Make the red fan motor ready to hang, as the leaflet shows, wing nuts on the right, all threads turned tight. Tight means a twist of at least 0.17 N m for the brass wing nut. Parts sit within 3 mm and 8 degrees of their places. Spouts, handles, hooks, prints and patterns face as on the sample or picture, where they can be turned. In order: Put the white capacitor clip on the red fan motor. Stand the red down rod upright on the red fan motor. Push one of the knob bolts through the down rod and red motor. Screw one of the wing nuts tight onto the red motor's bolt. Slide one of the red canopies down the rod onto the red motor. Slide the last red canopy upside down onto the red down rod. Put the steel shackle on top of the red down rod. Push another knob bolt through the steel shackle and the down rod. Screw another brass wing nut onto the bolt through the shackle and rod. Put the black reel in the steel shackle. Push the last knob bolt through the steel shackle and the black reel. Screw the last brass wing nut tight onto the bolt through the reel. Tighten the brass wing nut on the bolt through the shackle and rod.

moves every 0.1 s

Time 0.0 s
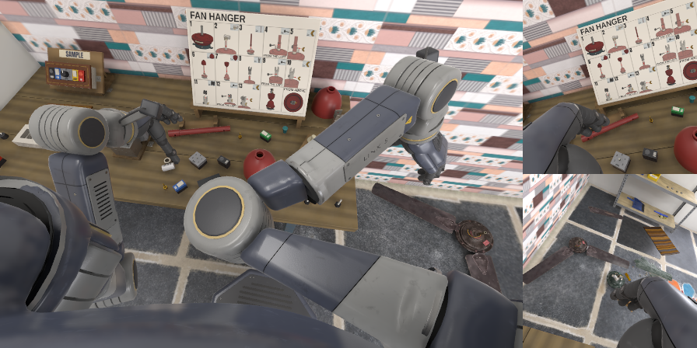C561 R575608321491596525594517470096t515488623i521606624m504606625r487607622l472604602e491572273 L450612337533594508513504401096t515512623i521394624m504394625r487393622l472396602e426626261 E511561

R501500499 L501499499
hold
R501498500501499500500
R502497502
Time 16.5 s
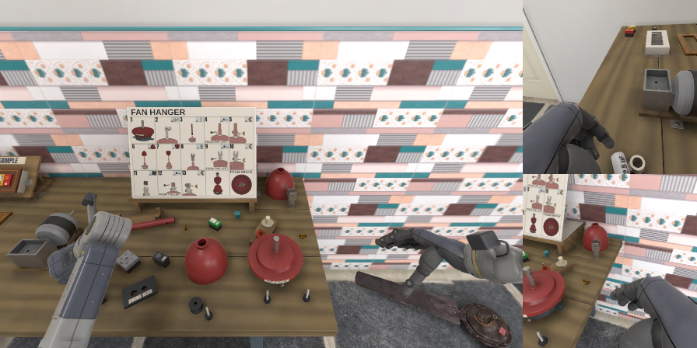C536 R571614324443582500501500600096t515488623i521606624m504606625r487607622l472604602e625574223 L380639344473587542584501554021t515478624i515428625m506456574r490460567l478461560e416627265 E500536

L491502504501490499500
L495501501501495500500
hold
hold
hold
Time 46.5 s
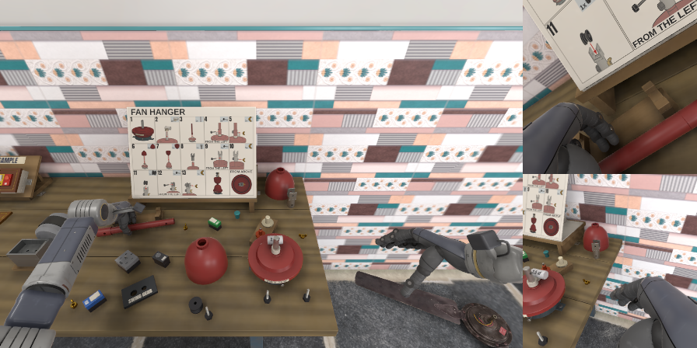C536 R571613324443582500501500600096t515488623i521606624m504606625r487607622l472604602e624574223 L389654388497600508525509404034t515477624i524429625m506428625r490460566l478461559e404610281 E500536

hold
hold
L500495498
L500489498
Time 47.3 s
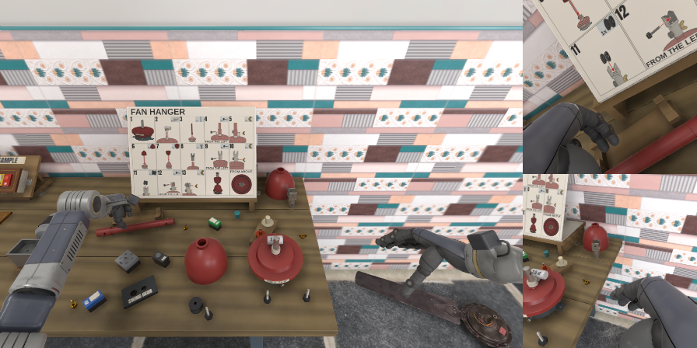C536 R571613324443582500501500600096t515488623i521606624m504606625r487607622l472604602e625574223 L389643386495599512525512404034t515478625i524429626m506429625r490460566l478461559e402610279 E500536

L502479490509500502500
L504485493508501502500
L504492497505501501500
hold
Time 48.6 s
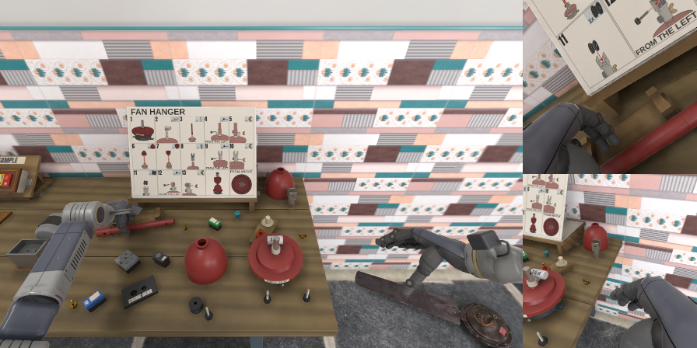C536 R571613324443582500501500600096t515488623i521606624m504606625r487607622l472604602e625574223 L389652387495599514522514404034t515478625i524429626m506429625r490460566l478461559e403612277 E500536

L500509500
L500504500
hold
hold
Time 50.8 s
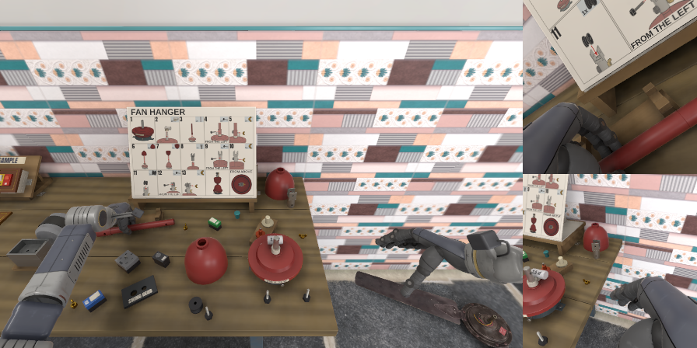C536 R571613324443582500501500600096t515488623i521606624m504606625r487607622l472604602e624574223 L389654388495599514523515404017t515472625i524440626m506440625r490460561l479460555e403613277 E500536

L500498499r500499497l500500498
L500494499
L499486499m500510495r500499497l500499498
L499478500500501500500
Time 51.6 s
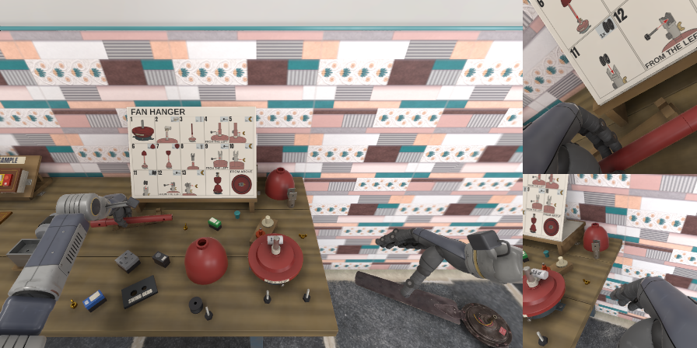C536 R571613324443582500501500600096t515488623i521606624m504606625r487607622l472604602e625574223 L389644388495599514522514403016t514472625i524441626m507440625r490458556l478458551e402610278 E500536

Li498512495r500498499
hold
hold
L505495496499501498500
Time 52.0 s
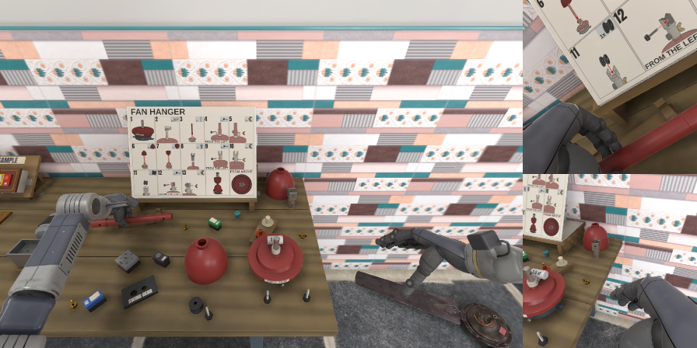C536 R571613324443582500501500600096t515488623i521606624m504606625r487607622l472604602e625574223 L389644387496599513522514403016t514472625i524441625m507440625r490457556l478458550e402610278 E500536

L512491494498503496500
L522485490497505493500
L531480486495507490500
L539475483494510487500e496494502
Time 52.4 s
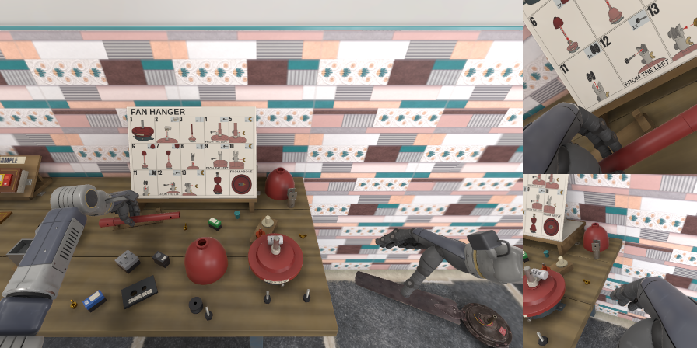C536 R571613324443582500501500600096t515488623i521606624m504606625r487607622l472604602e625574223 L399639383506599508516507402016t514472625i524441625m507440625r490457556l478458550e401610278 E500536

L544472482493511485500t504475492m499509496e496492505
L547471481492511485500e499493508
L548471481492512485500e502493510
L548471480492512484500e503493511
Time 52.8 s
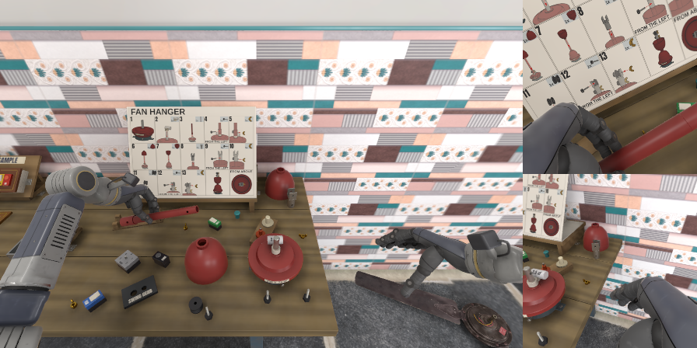C536 R571613324443582500501500600096t515488623i521606624m504606625r487607622l472604602e625574223 L422626374531595492496493400016t514472625i524441625m507440625r490457556l478458550e401608280 E500536

L547471480492512484500e504493512
L547471481492512484500e506494513
L548471481492512484500e509495514
L549472481492512484500e511496514
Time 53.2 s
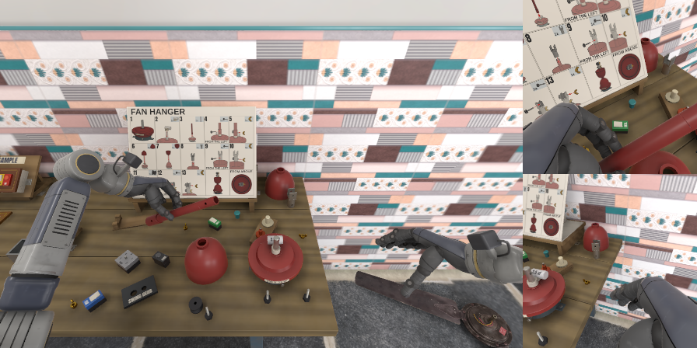C536 R571613324443582500501500600096t515488623i521606624m504606625r487607622l472604602e625574223 L444613365549583474476485404016t514472625i524441625m507440625r490457556l478458550e403606285 E500536

L548473481492511485500e512497513
L542475483493510486500e512498512
L535479486494509488500e511499510
L525485490496506491500
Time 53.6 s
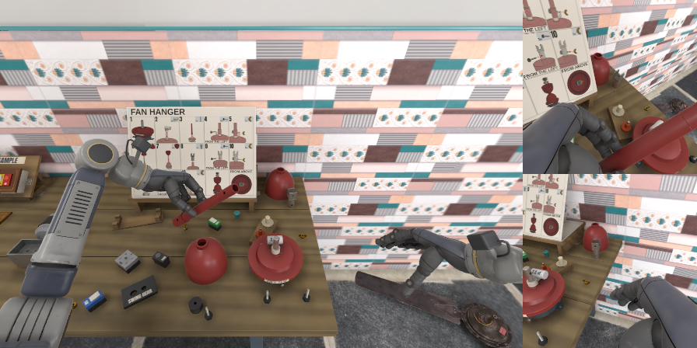C536 R571613324443582500501500600096t515488623i521606624m504606625r487607622l472604602e624574223 L462603357559570459459482411016t514472625i524441625m507440625r490457556l478458550e408605290 E500536

L516491493498504495500
L507495496499502497500
hold
hold
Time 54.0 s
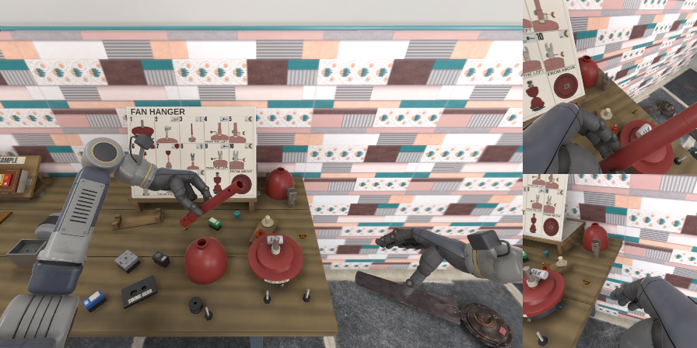C536 R571613324443582500501500600096t515488623i521606624m504606625r487607622l472604602e624574223 L465601356560567456456482412016t514472625i524441625m507440625r490457556l478458550e410605291 E500536

hold
B502501495
B509502481
B517504463
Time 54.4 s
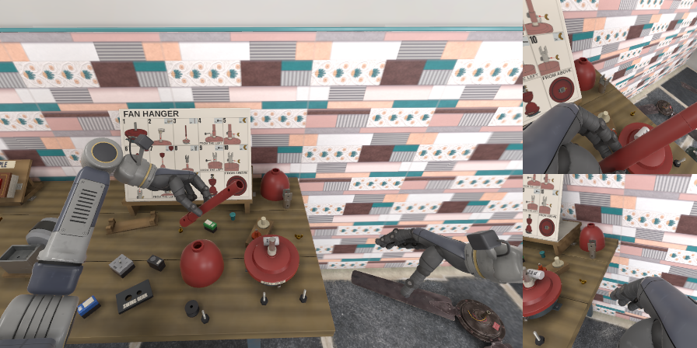C536 R571613325443582500500500600096t515488623i521606624m504606625r487607622l472604602e625574224 L465601356560567457456482412016t514472625i524441625m507440625r490457556l478458550e410605292 E500536

B522505451
B522505450
B518504459
B510503476
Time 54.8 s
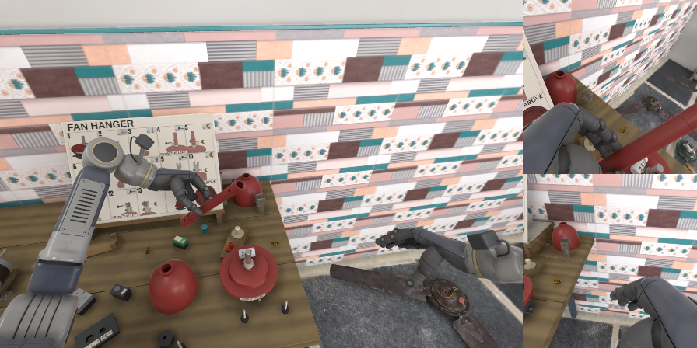C536 R571613324443582500501501600096t515488623i521606624m504606625r487607622l472604602e625574222 L465601356560567456456482412016t514472625i524441625m507440625r490457556l478458550e409605288 E500536

hold
hold
hold
hold
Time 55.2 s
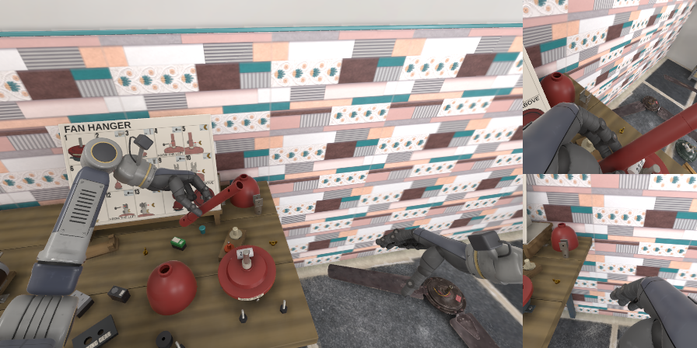C536 R571613324443582500501500600096t515488623i521606624m504606625r487607622l472604602e624574223 L465601356560567457456482412016t514472625i524441625m507440625r490457556l478458550e410605291 E500536

hold
hold
hold
hold
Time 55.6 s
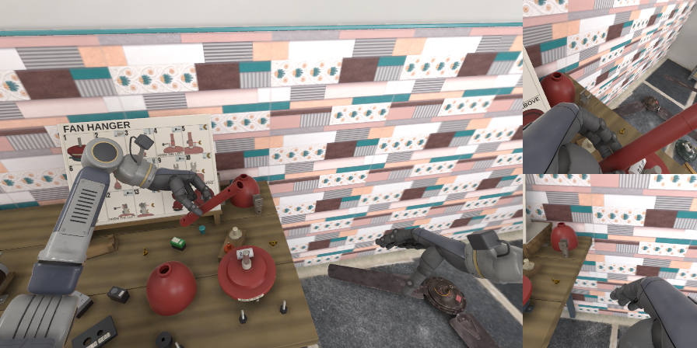C536 R571613324443582500501500600096t515488623i521606624m504606625r487607622l472604602e624574223 L465601356560567456456482412016t514472625i524441625m507440625r490457556l478458550e410605291 E500536

hold
hold
R494502502500500503500 L503498497499502498500
R486504506500500506500 L508496495498504495500t505475492i498513495m499508497
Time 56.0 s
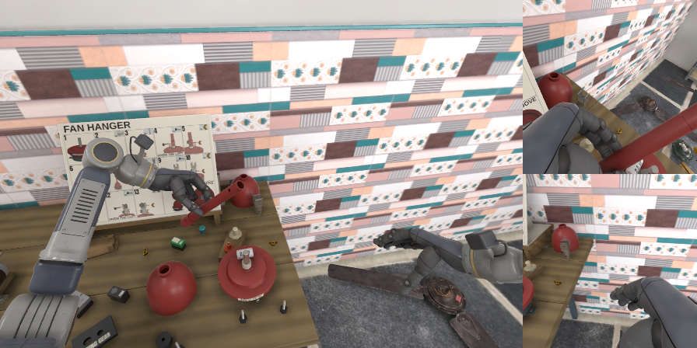C536 R570614325441581500501500600096t515488623i521606624m504606625r487607622l472604602e624575224 L465601356561566455455482412016t514472625i524441625m507440625r490457556l478458550e410605291 E500536

R475508511500501511500 L515493491495508491500
R465513516501501516500 L523489486493512487500
R457516520501501521500e492539525 L531487481492514483500
R451518522500501523500 L536488478491515481500
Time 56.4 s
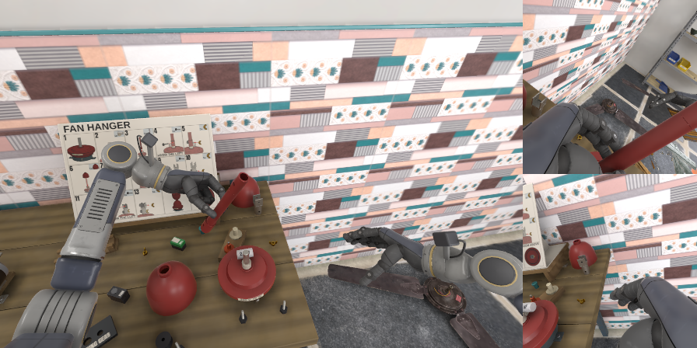C536 R552619333421561501502500600096t515488623i521606624m504606625r487607622l472604602e623588232 L477596348563545437436485425016t515472625i524441625m506440625r490457556l478458550e416607294 E500536

R448519524500501524500 L537492478490516481500
R447519523501501524500 L535499479491515482500
R452518521501501521500e463552520 L528505484493512486500
R459515517501502518500e463542516 L520509488495508490500
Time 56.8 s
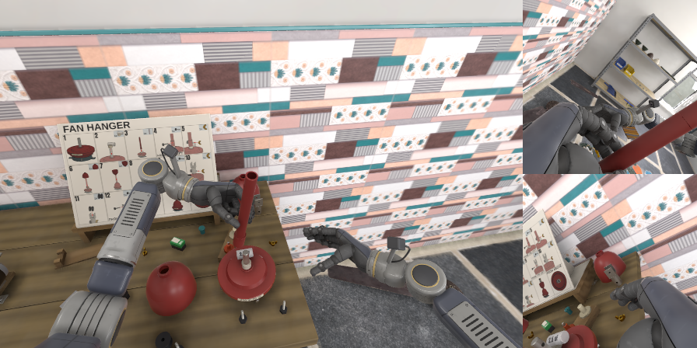C536 R531626342406534502502500600096t515488623i521606624m504606625r487607622l472604602e609612243 L490595340557524421420493440016t515472625i524441625m506440625r490457556l478458550e426611294 E500536

R471510512501502513500 L510509493497504494500
R483505507500501508500 L504507497499502497500
R492502503
hold
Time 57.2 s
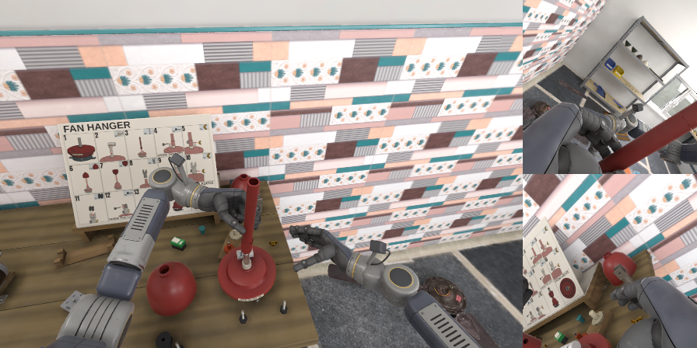C536 R522628347402521503503500600096t515488623i521606624m504606625r487607622l472604602e600621246 L493598338554518418417497444016t515472625i524441625m506440625r490457556l478458550e429613294 E500536

hold
hold
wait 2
L500504497501501501500
L500508495502502502500
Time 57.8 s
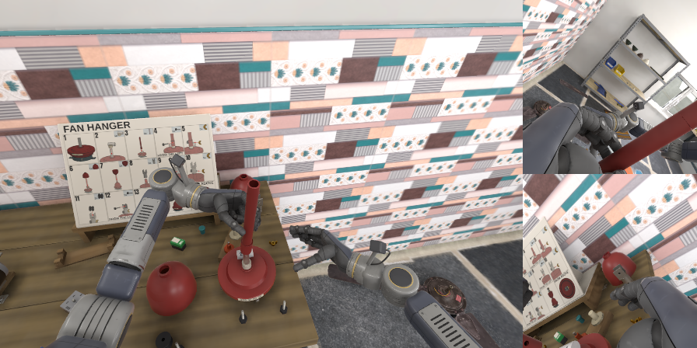C536 R522628347402521503504500600096t515488623i521606624m504606625r487607622l472604602e600621246 L493599338554519418417496444016t515472625i524441625m506440625r490457556l478458550e429613294 E500536

L500507496501502501500
L500504498
L500502499
L499501499
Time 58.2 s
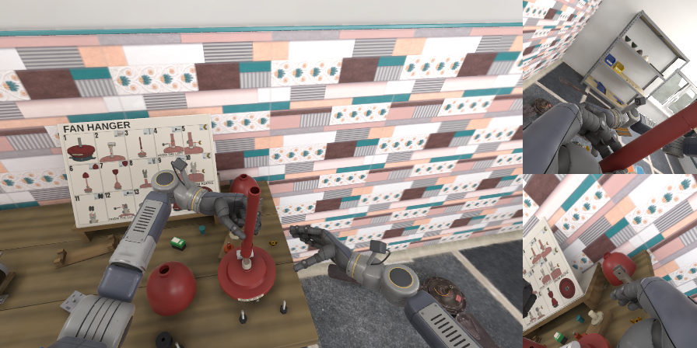C536 R522628347402521503504500600096t515488623i521606624m504606625r487607622l472604602e600621246 L493601337552520417416496446016t515472625i524441625m506440625r490457556l478458550e429614293 E500536

L498500500
L498500501499500499500
L497500503497500498500
L496501504495500497500
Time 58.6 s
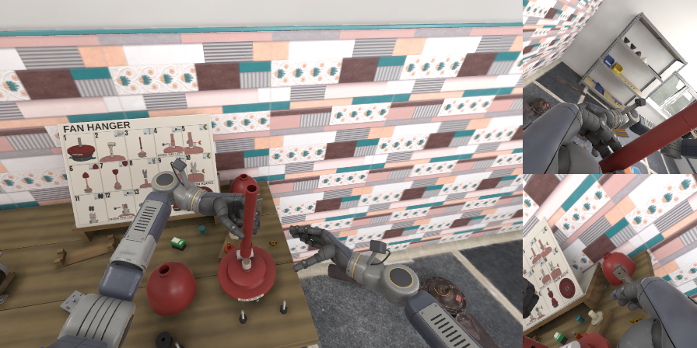C536 R522628347402521503504500600096t515488623i521606624m504606625r487607622l472604602e600621246 L493602338552518417416496446016t515472625i524441625m506440625r490457556l478458550e430613294 E500536

L495501505493500495500
L495502506492500494500
L496503506492500495500
L497503504493500496500
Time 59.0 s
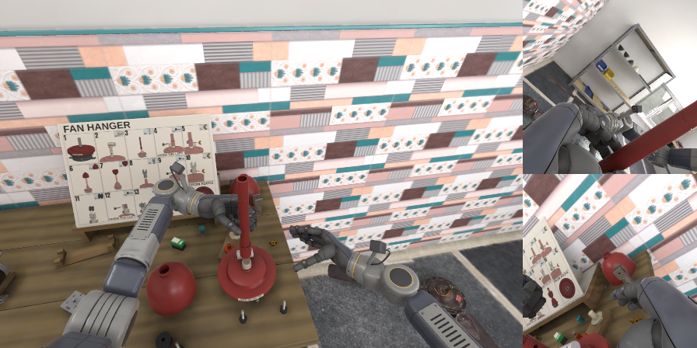C536 R522628347402521503504500600096t515488623i521606624m504606625r487607622l472604602e600621246 L491603342553502415416496447016t515472625i524441625m506440625r490457556l478458550e431612295 E500536

L498501501
L499500499499500499500
hold
hold
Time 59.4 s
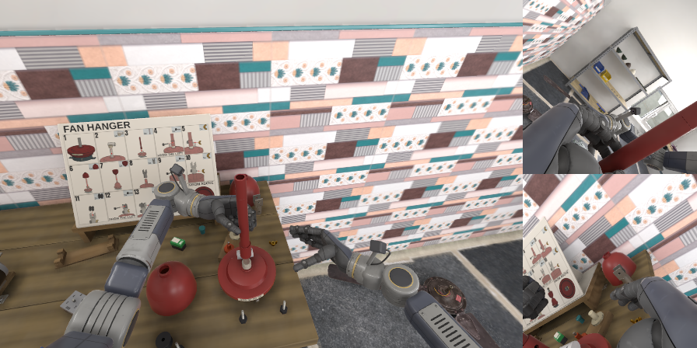C536 R522628347402521503504500600096t515488623i521606624m504606625r487607622l472604602e600621246 L490603342553499415415496447016t515472625i524441625m506440625r490457556l478458550e432612295 E500536

hold
L501504500500506501500
L501508500500510501500
L500506499500502500500
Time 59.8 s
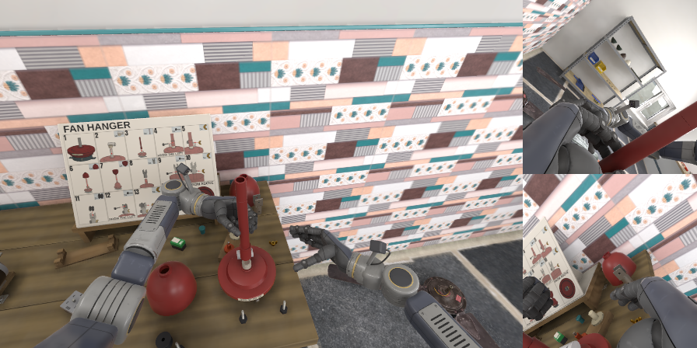C536 R522628347402521503504500600096t515488623i521606624m504606625r487607622l472604602e600621246 L490605342546500411411495454016t515472625i524441625m506440625r490457556l478458550e434608299 E500536

L498503498500492500500
R499499498 L497501497501486500500e487522477
L497499497501486500500
L499499498500498500500t505476492i497514495
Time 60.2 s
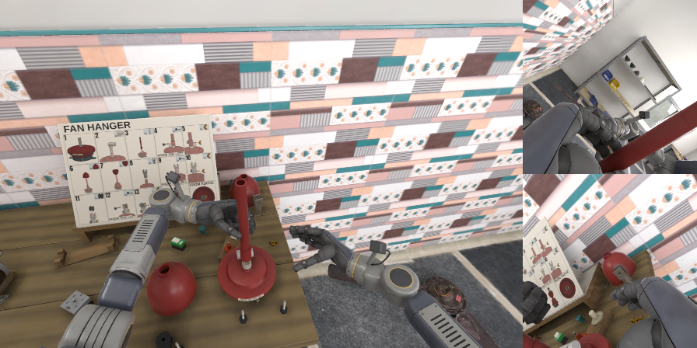C536 R523628347402521503504500600096t515488623i521606624m504606625r487607622l472604602e600621246 L490606342561500421421496439016t515472625i524441625m506440625r490457556l478458550e430616291 E500536

L502500500499510500500
L503501501500515500500
L502500500500514500500
L500499498500503500500
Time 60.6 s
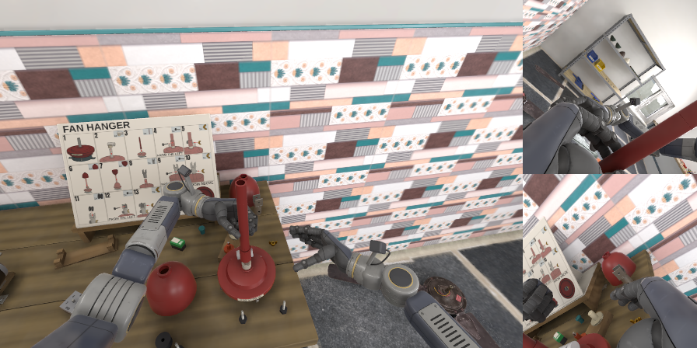C536 R522629347402521503504501600096t515488623i521606624m504606625r487607622l472604602e600621246 L490607342545500411411495455016t515472625i523441626m506440625r490457556l478458550e434607300 E500536

L498499497500490500500
L496500497500484500500
L496499497500486500500
L499500499500498500500
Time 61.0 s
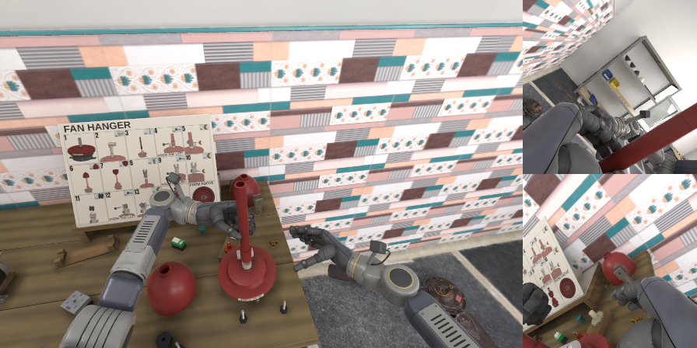C536 R523628347402521503504500600096t515488623i521606624m504606625r487607622l472604602e600621246 L490607342561500420421495439016t514472625i523441626m506440625r490457556l478458550e430617291 E500536

L502500501500510500500
L503500501500515500500
L502500499500514500500
L500500498500503500500
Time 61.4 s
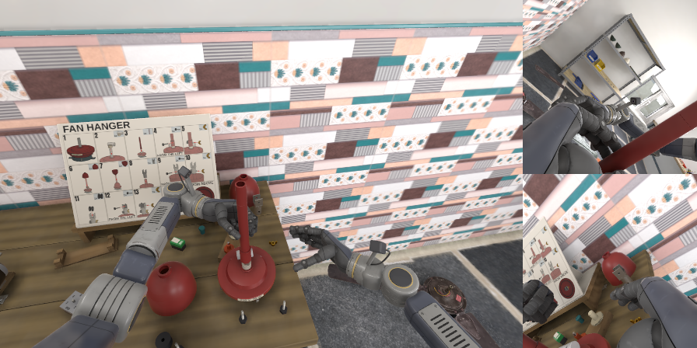C536 R522629347402521503504501600096t515488623i521606624m504606625r487607622l472604602e600621246 L491607342545500411411495455016t515472625i523441626m506440625r490457556l478458550e434608299 E500536

L498500498501491500500
L497500497501491500500
hold
hold
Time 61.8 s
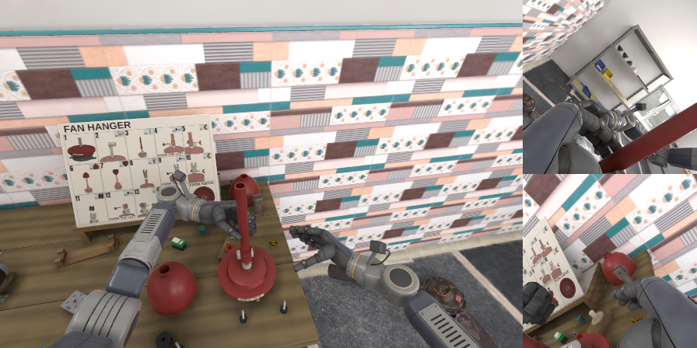C536 R522628347402521503504500600096t515488623i521606624m504606625r487607622l472604602e600621246 L490608342553500415415496447016t515472625i523441626m506440625r490457556l478458550e432613295 E500536

hold
L500501499e497498501
L499503498500499501500e496499500
L499506499
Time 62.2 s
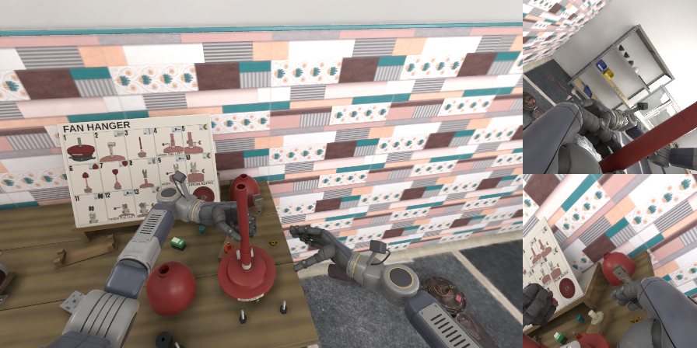C536 R522628347402521503504500600096t515488623i521606624m504606625r487607622l472604602e600621246 L490609342554501416416495446016t515472625i523441626m506440625r490457556l478458550e431613295 E500536

L499507499
L500506498
L500504498
hold
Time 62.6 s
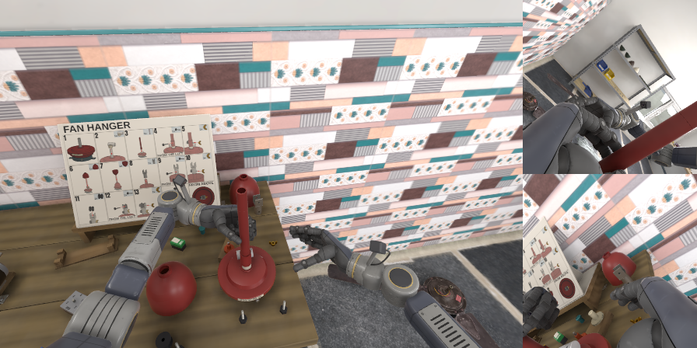C536 R522629347402521503504500600096t515488623i521606624m504606625r487607622l472604602e600621246 L490612342554500416416495446017t515472625i524441626m506440625r490457556l478458550e431613295 E500536

L499501499500500501500
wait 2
L499502498
hold
L499502499t503476492i497515494
hold
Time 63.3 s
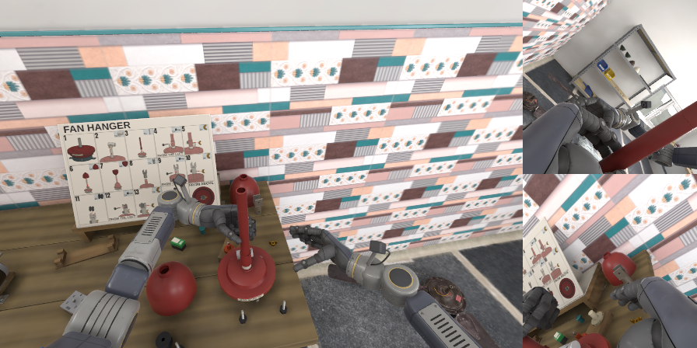C536 R522629347402521503504500600096t515488623i521606624m504606625r487607622l472604602e600621246 L490612342554501416416495446017t516472625i524441626m506440625r490457556l478458550e431613295 E500536

hold
L499503498
L499504498
hold
L499504499
hold
hold
L499505498t501477492
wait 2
L499505499t501482495i499512496m500506498
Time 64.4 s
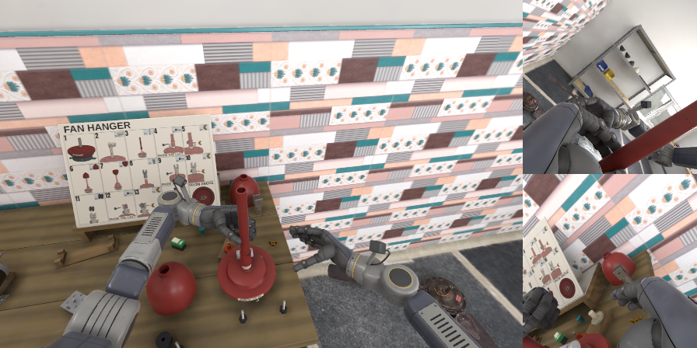C536 R522629347402521503504500600096t515488623i521606624m504606625r487607622l472604602e600621246 L490612342554501416416496446016t516472625i523441626m506440625r490457556l478458550e431613295 E500536

Lt500494499i500504499m500502500
Lt500501500i500499500m500499500
Lt499502500i499498500m500498500
Lt499503499i499497499m500497499
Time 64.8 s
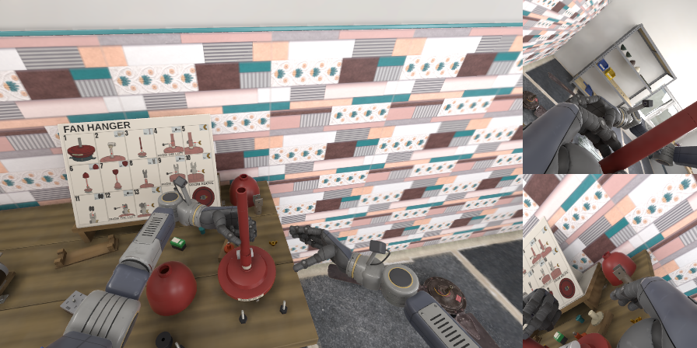C536 R522629347402521503504500600096t515488623i521606624m504606625r487607622l472604602e600621246 L490613342554501416416495446021t516474625i524438626m507437626r490457556l478458550e431613295 E500536

L500501498t499504499i499496499m500496499
Lt499507500i500490500m500491500r500502504l501502504
Lt499503500l500501503
Lm500495500r500502507l501502506
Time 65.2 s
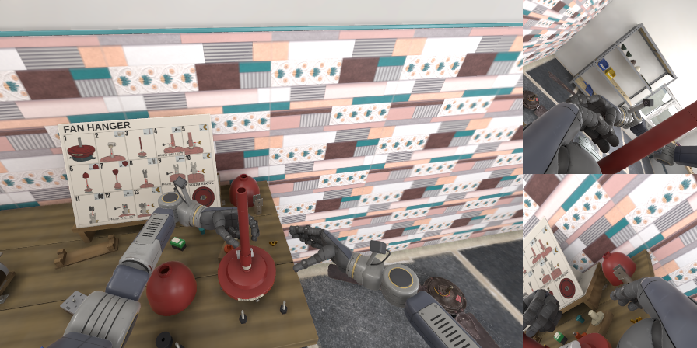C536 R522629347402521503504500600096t515488623i521606624m504606625r487607622l472604602e600621246 L490613342554501416416494446034t515479625i523430626m507430626r490458559l478460553e431613295 E500536

Ll500501503
Ll501502503
Lr500500502l501501503
L499499499r500500502
L498499500r500500502
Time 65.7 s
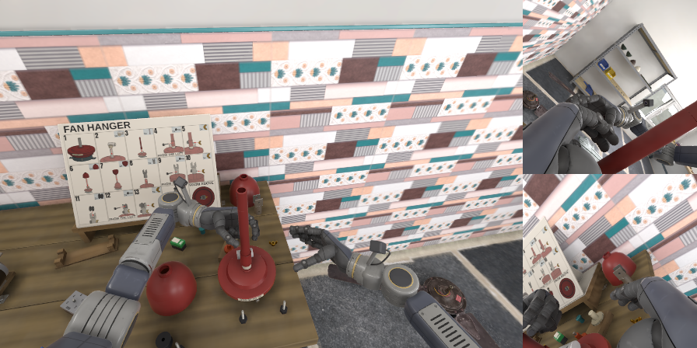C536 R522629347402521503504500600096t515488623i521606624m504606625r487607622l472604602e600621246 L490613342554501416416494446035t515478624i523428626m507429625r490459564l479462558e431613295 E500536

L497499503
L495499506r500501501l500499501
L493499510
L490500515
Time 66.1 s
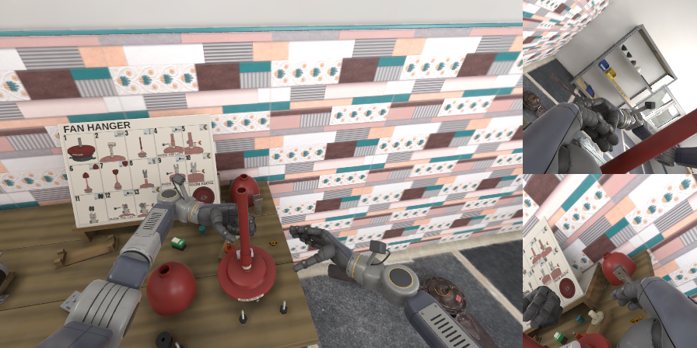C536 R522629347402521503504500600096t515488623i521606624m504606625r487607622l472604602e600621246 L488613346554501416416494446035t515478624i523428626m507429625r490460566l479461559e432609298 E500536

L487500519
L487499517500499500500
L491498509
hold
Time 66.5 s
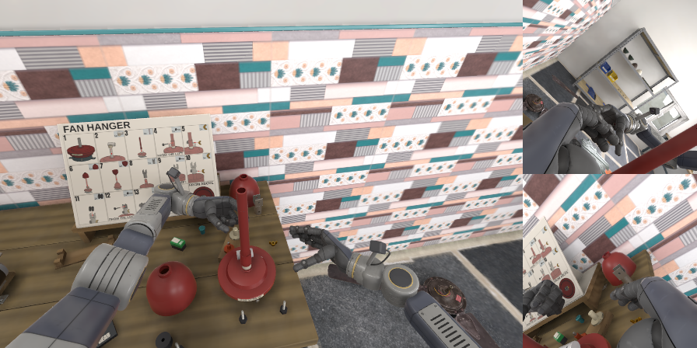C536 R522629347402521503504500600096t515488623i521606624m504606625r487607622l472604602e600621246 L483613353555500416416494446035t515478624i523428626m507429625r490460566l479461560e435596307 E500536

L499499498
L500499498
hold
hold
Rm500499500
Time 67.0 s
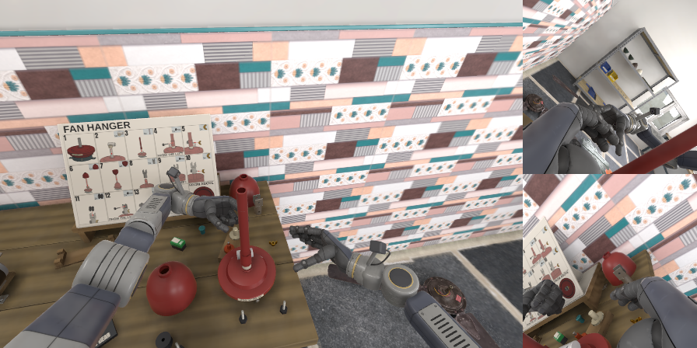C536 R522629347402521503504500600096t515488623i521606624m504606625r487607622l472604602e600621246 L483613353554501416416494446035t515478624i523428626m507429625r490460566l479461560e436594308 E500536

Ri498500500m500485500r500492501l500499501
Ri496500500m500453485r500462496l502480507
Ri495500500m501444465r502437471l505448499
Rm502456453r502445450l507437472
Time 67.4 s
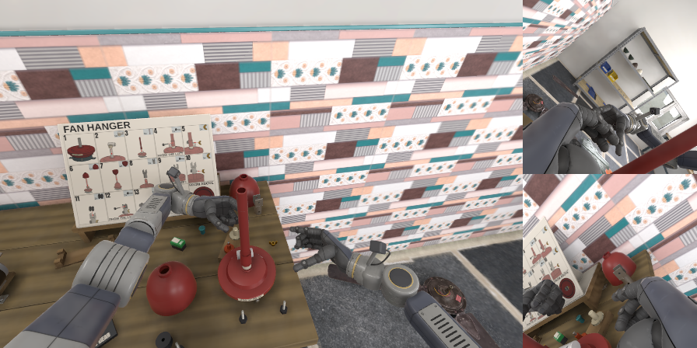C536 R522629347402521503504500600077t515488623i517605624m505554602r488555608l475568608e600621246 L483613353554501416416494446035t515478624i523428626m507429625r490460566l479461560e436595308 E500536

Ri498500500m502481463r502471451l505457452
Rr501494471
Rl500500480
Rr501501497
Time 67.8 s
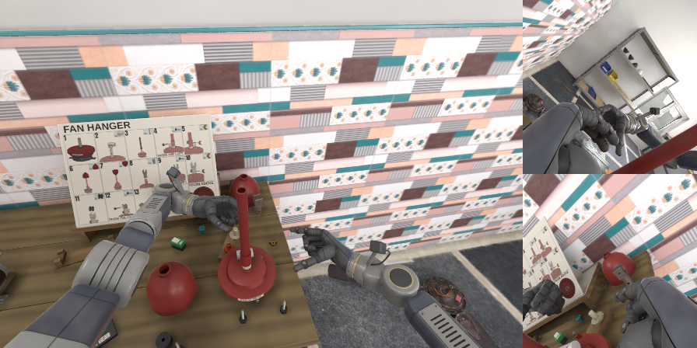C536 R522629347402521503504500600072t515488623i516605624m506544575r490539567l478539561e600621246 L483613353554501416416494446035t515478624i523428626m507429625r490460566l479461560e436595308 E500536

R498499496t500508501i499492501m500500499r500501498l501500498 L498499498501499501500
R494499491501499499500t500512501i499489501 L494499498503497504500
R488499482502497496500t500513501i500488501 L488499497506495507500
R481499473502496493500t500511498i500487492 L483498497509492510500
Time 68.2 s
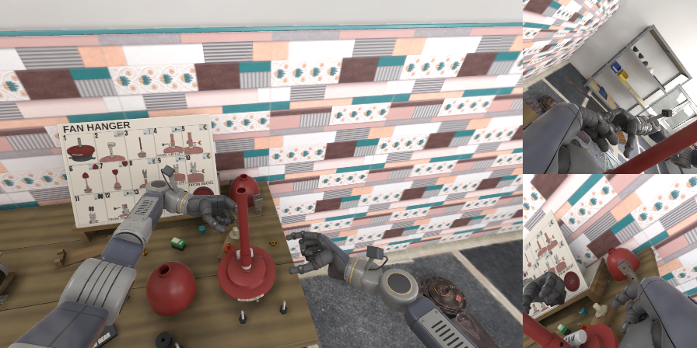C536 R519629341403525501501499600053t515500624i515593625m506544574r490540566l479539560e601620244 L480614353559511420420492440035t515478624i523428626m507429625r490460566l479461560e430601303 E500536

R476498467502495491500t500511492i500487487e520481500 L479497498511489514500
R471498463502494489500t501514483i501487483e529469513 L475496498513487516500
R469499462503493488500i501490489 L475497498514486516500
R472498469503493490500t501510489i502490495e519468529 L480498498512489514500e478508480
